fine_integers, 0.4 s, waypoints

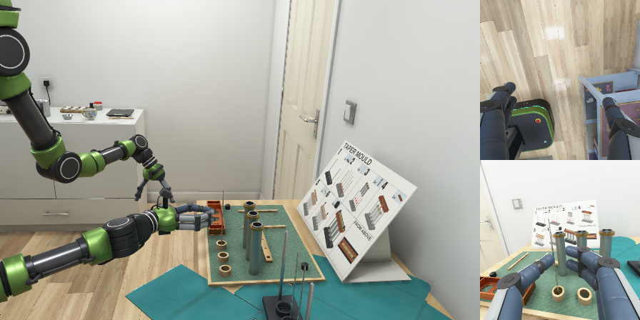R 614 56 954, 99 16 0, 16 -99 0, 15, tips 0 -17 145, 12 16 147, -12 15 146. L 441 594 749, 1 0 -100, 96 -28 1, 126, tips 0 75 145, 12 -74 147, -12 -74 147. Base. Camera 532 -807 1407, 17 93 -33, 98 -17 5
61399,5645,95351,-21397,-1718,-21438,1521,0,-1678,14513,1151,1562,14651,-1151,1544,14640,44063,59415,74882,25134,18816,164,12610,0,7519,14543,1152,-7409,14653,-1152,-7409,14653,0,0,0

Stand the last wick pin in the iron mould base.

60907,7035,95366,-21325,-1885,-21351,1552,0,-1685,14510,1152,1630,14665,-1152,1555,14636,44058,59398,74890,25127,18812,169,12610,0,7519,14542,1152,-7410,14652,-1151,-7410,14652,-8,9,2
